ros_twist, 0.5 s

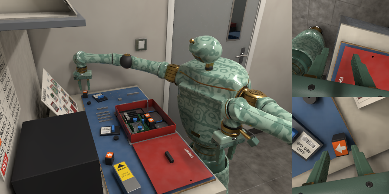R 475 -689 79, -1 0 -100, 81 -59 -1, 42. L 423 303 128, 0 0 -100, 94 -33 0, 44. Base. Camera 1053 568 703, -59 -66 -46, -75 67 1

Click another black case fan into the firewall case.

right_twist: {linear: {x: 0.000, y: 0.001, z: -0.053}, angular: {x: 0.01, y: -0.01, z: 0.00}}
right_gripper: {position: 0.042}
left_twist: {linear: {x: 0.000, y: 0.000, z: 0.000}, angular: {x: 0.00, y: 0.00, z: 0.00}}
left_gripper: {position: 0.044}
cmd_vel: {linear: {x: 0.000, y: 0.000}, angular: {z: 0.000}}
